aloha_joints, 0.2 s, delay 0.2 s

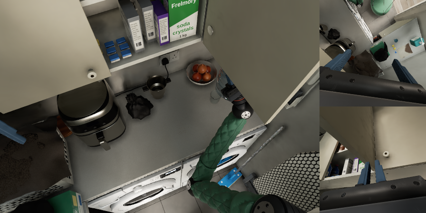R joints 26 7 73 139 85 -44 115, 346 -690 1470, 50 -24 83, -56 -83 10, 13. L joints 154 9 -118 70 -28 103 -128, 638 -74 1791, 0 0 -100, 0 100 0, 110. Torso joints 829. Camera 350 -118 2088, 26 -45 -86, -92 -39 -7
[2.684, 0.158, -2.055, 1.222, -0.488, 1.800, -2.234, 1.00, 0.448, 0.115, 1.271, 2.421, 1.481, -0.762, 2.006, 0.12, 0.829]

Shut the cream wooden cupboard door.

[2.684, 0.159, -2.056, 1.222, -0.489, 1.799, -2.235, 1.00, 0.510, 0.234, 1.311, 2.382, 1.839, -0.845, 1.877, 0.12, 0.830]
